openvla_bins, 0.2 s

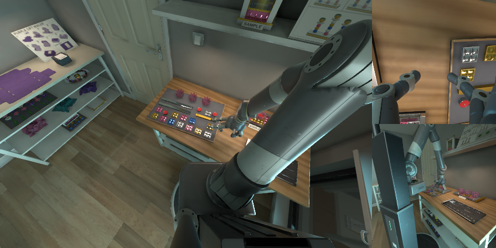R 279 57 838, -10 47 87, -88 -45 14, 57, tips 0 -42 176, 30 125 157, 0 39 178, -30 125 157. Camera 824, 0 -53 -85

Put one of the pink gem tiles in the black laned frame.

93 113 138 126 128 127 96 128 128 128 128 128 128 128 128 128 128 128 128
